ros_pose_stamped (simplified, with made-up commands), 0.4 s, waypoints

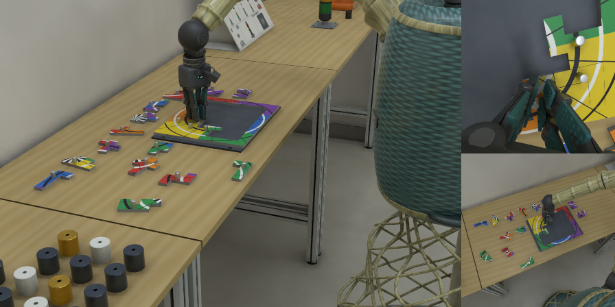R 660 -307 34, 0 1 -100, 76 65 0, 11. Base. Camera 484 1478 747, 4 -90 -43, -100 -4 -1
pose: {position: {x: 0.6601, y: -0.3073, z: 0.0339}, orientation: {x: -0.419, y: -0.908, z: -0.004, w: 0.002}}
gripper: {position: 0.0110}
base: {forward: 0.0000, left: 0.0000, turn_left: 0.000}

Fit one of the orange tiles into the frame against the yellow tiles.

pose: {position: {x: 0.6603, y: -0.3083, z: 0.0335}, orientation: {x: -0.419, y: -0.908, z: -0.004, w: 0.002}}
gripper: {position: 0.0263}
